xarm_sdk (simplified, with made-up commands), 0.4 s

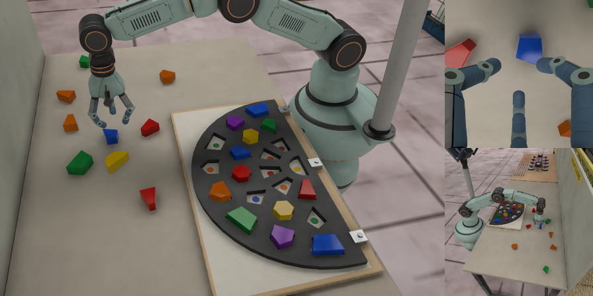R 662 35 61, 0 0 -100, 88 -47 0, 51, tips 0 -33 147, 29 16 147, -29 17 147. Base. Camera 583 918 742, -19 -70 -69, -97 24 2
arm.set_servo_cartesian([662.0, 34.8, 61.0, -179.9, -0.2, 62.1])
arm.set_gripper_position(305)
arm.move_thumb(0.0, -33.4, 146.7)
arm.move_index(29.3, 16.4, 146.7)
arm.move_middle(-29.0, 16.8, 146.5)
base.move(0.0, 0.0, 0.0)

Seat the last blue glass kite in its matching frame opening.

arm.set_servo_cartesian([668.4, 46.5, 54.4, -179.9, -0.1, 98.4])
arm.set_gripper_position(309)
arm.move_thumb(0.0, -33.7, 146.7)
arm.move_index(29.9, 16.6, 146.7)
arm.move_middle(-29.5, 17.2, 146.5)
base.move(0.0, 0.1, 0.0)
